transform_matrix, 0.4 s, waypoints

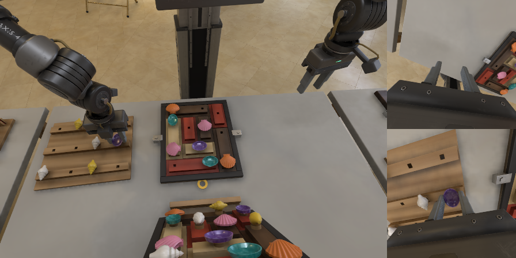R 431 -359 830, 0 0 -100, 3 100 0, 33. L 430 240 980, 0 0 -100, 17 -99 0, 47. Camera 790 -165 1393, -54 9 -84, 15 99 1
right matrix: -0.999 0.032 0.002 0.431 0.032 0.999 -0.004 -0.359 -0.002 -0.004 -1.000 0.830; gripper: 0.033
left matrix: 0.985 0.172 0.000 0.430 0.172 -0.985 -0.001 0.240 0.000 0.001 -1.000 0.980; gripper: 0.047

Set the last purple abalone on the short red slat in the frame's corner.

right matrix: -0.999 0.034 -0.001 0.422 0.034 0.999 0.000 -0.306 0.001 0.000 -1.000 0.875; gripper: 0.030
left matrix: 0.985 0.171 0.000 0.430 0.171 -0.985 -0.001 0.239 0.000 0.001 -1.000 0.981
